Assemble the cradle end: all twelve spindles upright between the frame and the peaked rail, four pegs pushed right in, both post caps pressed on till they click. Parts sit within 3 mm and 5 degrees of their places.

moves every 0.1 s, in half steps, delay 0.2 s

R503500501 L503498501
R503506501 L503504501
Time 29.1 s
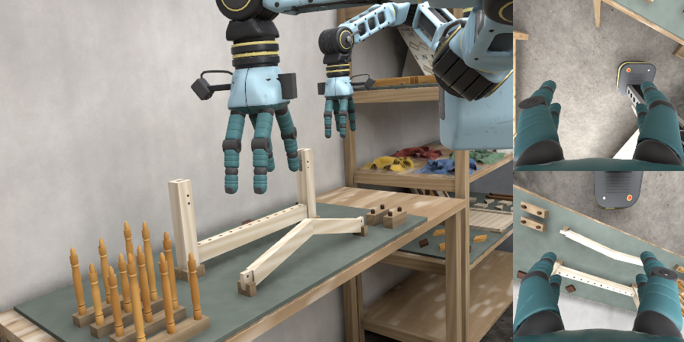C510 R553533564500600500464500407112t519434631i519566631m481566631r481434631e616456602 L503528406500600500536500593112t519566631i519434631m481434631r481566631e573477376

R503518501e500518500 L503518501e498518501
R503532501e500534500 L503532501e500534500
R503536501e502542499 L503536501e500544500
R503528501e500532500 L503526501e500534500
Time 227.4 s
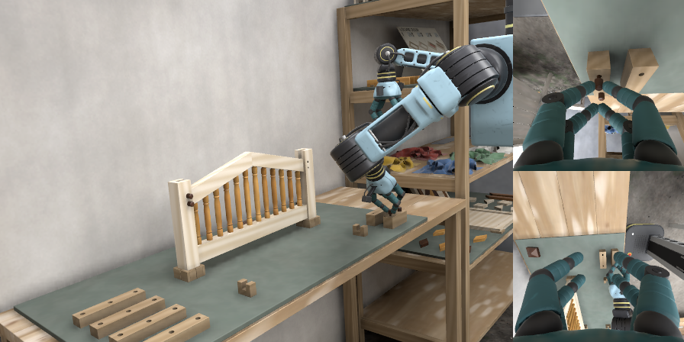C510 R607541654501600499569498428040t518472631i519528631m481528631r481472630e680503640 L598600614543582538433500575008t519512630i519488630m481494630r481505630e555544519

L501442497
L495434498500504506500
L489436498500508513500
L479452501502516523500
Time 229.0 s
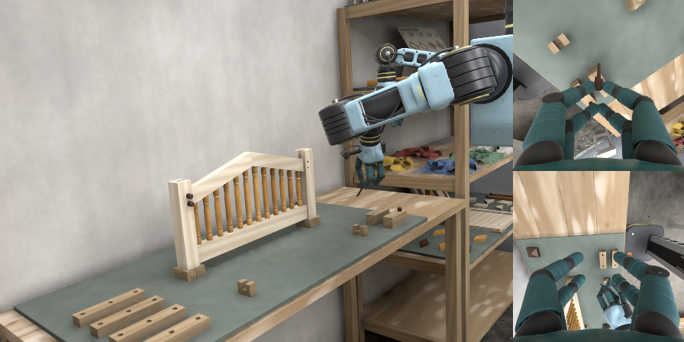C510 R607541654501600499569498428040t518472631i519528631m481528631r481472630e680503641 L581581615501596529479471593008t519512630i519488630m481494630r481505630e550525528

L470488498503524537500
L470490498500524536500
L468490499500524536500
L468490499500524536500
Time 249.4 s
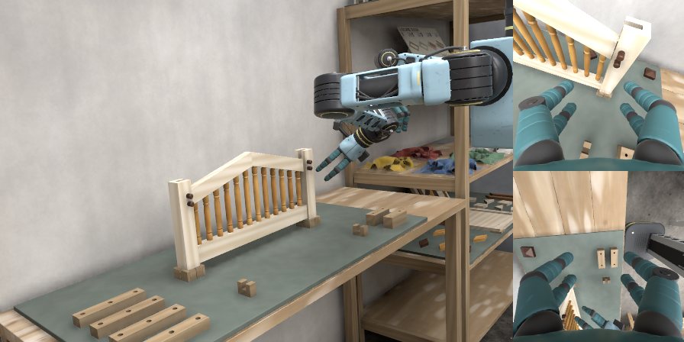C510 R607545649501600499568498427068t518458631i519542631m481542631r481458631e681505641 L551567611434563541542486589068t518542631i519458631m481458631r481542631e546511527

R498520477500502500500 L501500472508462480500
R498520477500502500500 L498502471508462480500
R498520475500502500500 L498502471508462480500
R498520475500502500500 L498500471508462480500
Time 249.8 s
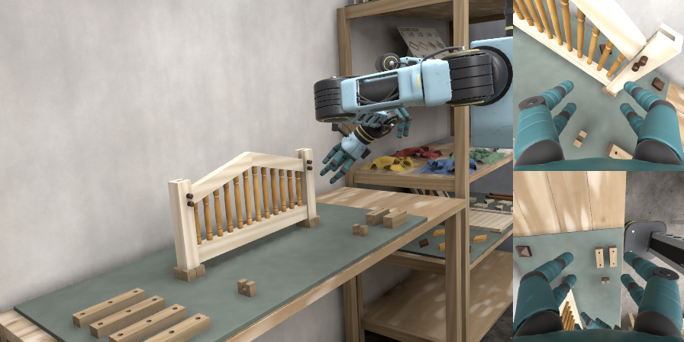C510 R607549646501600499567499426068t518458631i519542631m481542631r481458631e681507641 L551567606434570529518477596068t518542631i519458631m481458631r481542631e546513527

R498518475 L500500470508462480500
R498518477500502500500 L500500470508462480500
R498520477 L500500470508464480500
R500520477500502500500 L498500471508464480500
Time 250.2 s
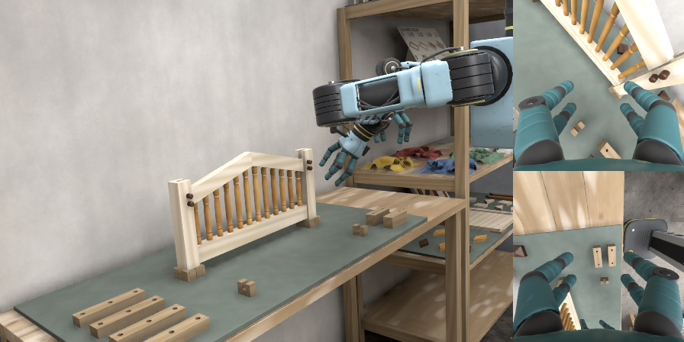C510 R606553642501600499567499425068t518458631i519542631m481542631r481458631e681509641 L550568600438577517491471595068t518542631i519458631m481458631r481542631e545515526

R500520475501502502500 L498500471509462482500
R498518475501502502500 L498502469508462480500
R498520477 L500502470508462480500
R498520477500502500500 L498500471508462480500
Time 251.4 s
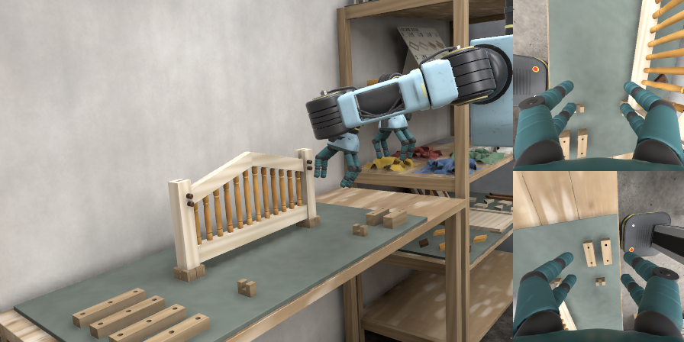C510 R605564630500600500563500423068t518458631i519542631m481542631r481458631e680513640 L550569584467594496423475558068t518542631i519458631m481458631r481542631e541519515

R501514485500502500500 L498502469508464480500
R499512485 L499502468508462480500
R499510485 L498500471508462480500
R500508487 L500502470508462480500
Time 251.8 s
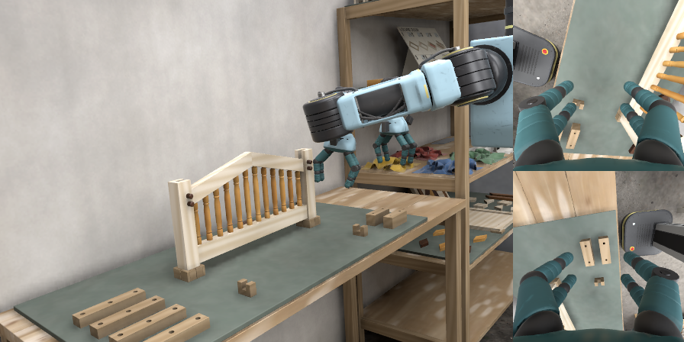C510 R605567627500600500562500422068t518458631i519542631m481542631r481458631e680515640 L550570579480598495409483537068t518542631i519458631m481458631r481542631e539520508

R500508489 L498502471508466480500
R501506491500502500500 L499502473507470483500
R501506491 L499500479505476485500
L502500487503484490500
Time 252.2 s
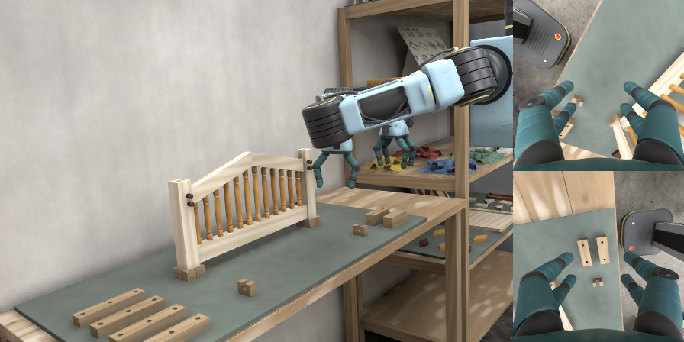C510 R604569625500600500562500422068t518458631i519542631m481542631r481458631e679516640 L550570574493600498401494514068t518542631i519458631m481458631r481542631e538522501

hold
hold
hold
hold
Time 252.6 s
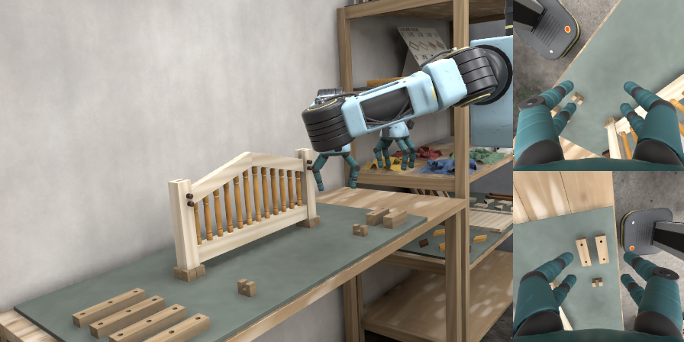C510 R604570624500600500562500421068t518458631i519542631m481542631r481458631e679516639 L550570572500600500400500502068t518542631i519458631m481458631r481542631e538523496

hold
R501492497e500490500 L501492497e501490502
R501478497e498476501 L501478497e501476502
R502462499e498460501 L502462499e501462502
R502448499e498452501 L502448499e499452503
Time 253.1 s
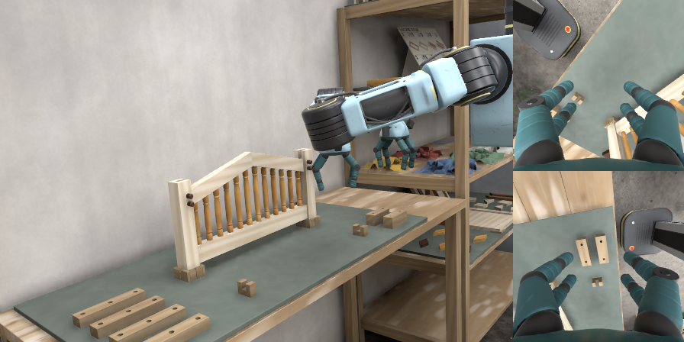C510 R604569624500600500562500421068t518458631i519542631m481542631r481458631e679516639 L550569572500600500400500502068t518542631i519458631m481458631r481542631e538522496

R502440499e498450501 L502440499e499450503
R501444497e498452501 L501442497e499452503
R501452497e498456501 L501450497e501456502
R502454499e500456500 L502454499e501456502
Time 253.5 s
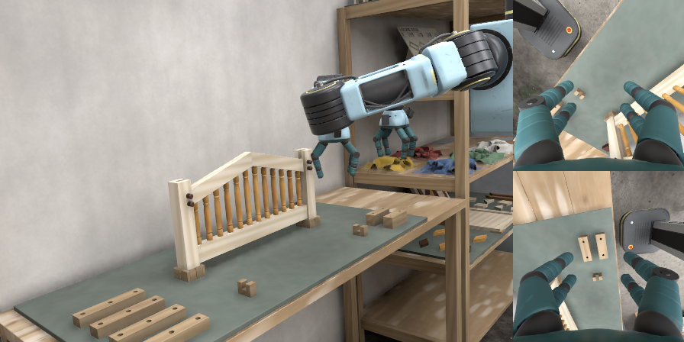C510 R604560624500600500562500421068t518458631i519542631m481542631r481458631e679508640 L550560572500600500400500502068t518542631i519458631m481458631r481542631e537514496

R502452499e500454500 L502454499e501454502
R502452499e500452500 L502454499e501454502
R501454497e498454501 L502454499e501454502
R501456497e497456499 L501454497e501456502
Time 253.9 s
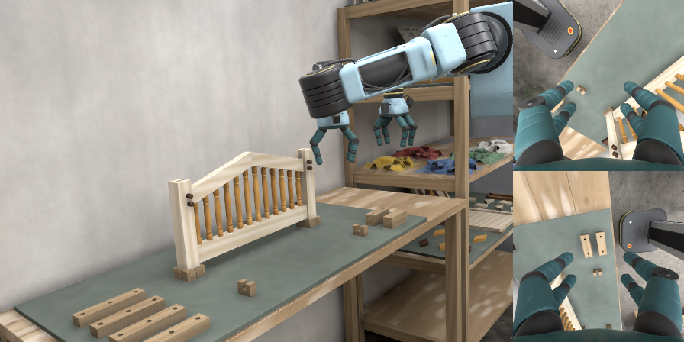C510 R604551624500600500562500421068t518458631i519542631m481542631r481458631e679499640 L550551572500600500400500502068t518542631i519458631m481458631r481542631e537506496

R501452497e498454501 L501452497e501454502
R502452499e500454500 L501454497e501454502
R502456499e500454500 L502456499e501454502
R502466499e499458498 L502464499e503456501
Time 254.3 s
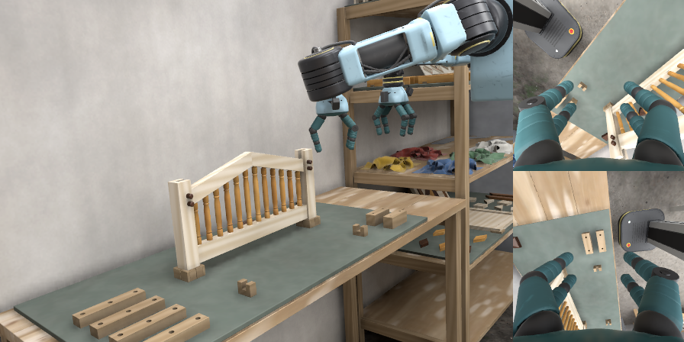C510 R604543624500600500562500421068t518458631i519542631m481542631r481458631e679491640 L550543572500600500400500502068t518542631i519458631m481458631r481542631e537498496

R502478499 L504478499
hold
hold
hold
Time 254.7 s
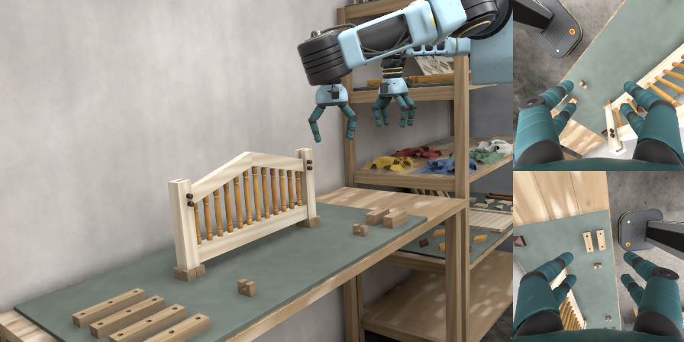C510 R604538624500600500562500421068t518458631i519542631m481542631r481458631e679483639 L550538572500600500400500502068t518542631i519458631m481458631r481542631e538490496

hold
R503498497
L501498497
B504500500
B512499501
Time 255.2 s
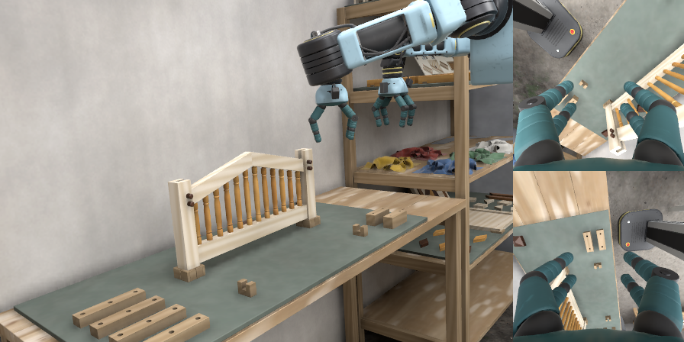C510 R604537624500600500562500421068t518458631i519542631m481542631r481458631e679483639 L550538572500600500400500502068t518542631i519458631m481458631r481542631e538490496

B522497502
B531496502
B539496503
B544496503
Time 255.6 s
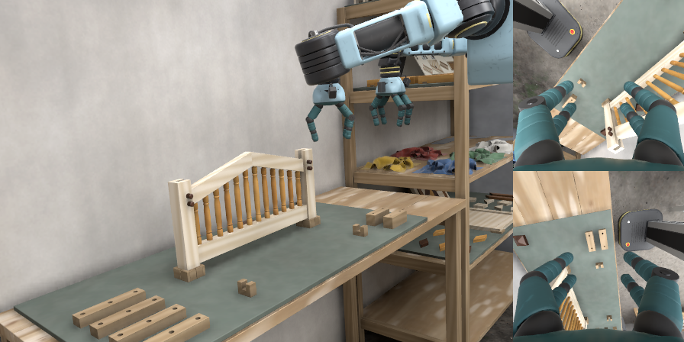C510 R601537627500600500562500421068t518458631i519542631m481542631r481458631e675483643 L547537574500600500400500502068t518542631i519458631m481458631r481542631e535490500

B546495503
B545495503
B542496503
B536496503
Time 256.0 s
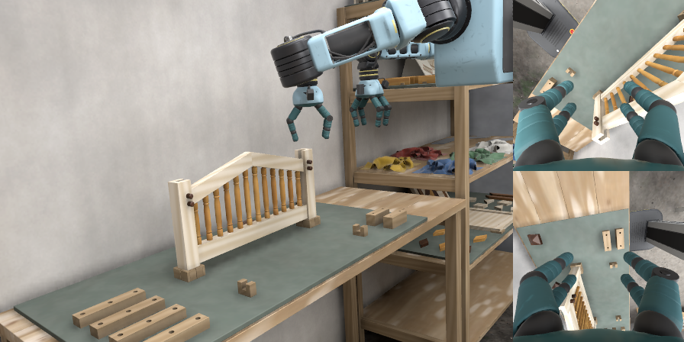C510 R588538643501600500562500422068t518458631i519542631m481542631r481458631e663483658 L534538589500600500400500501068t518542631i519458631m481458631r481542631e523490514

B528497502
B518498501
B508499501
hold
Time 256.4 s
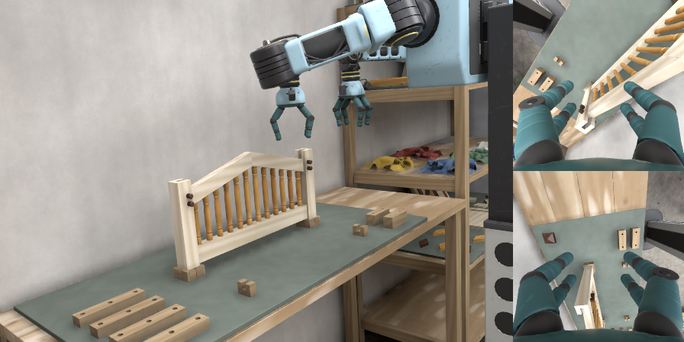C510 R577538655500600500563500422068t518458631i519542631m481542631r481458631e652483671 L524538601500600500400500500068t518542631i519458631m481458631r481542631e514490525

B501500500
B502500500
B503500500
B504500500
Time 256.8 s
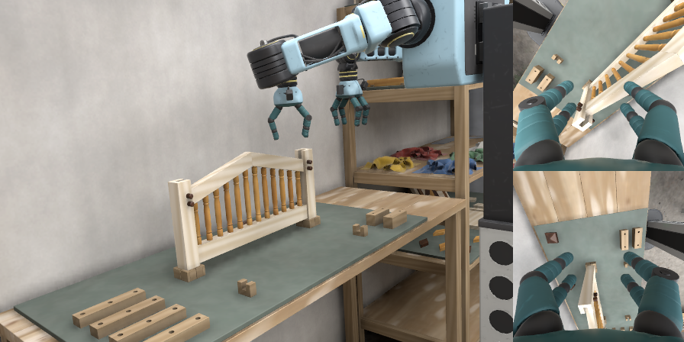C510 R577537655500600500563500423068t518458631i519542631m481542631r481458631e651483673 L523537602500600500400500500068t518542631i519458631m481458631r481542631e512490526

B506499500
B507499501
B507499501
B507499500
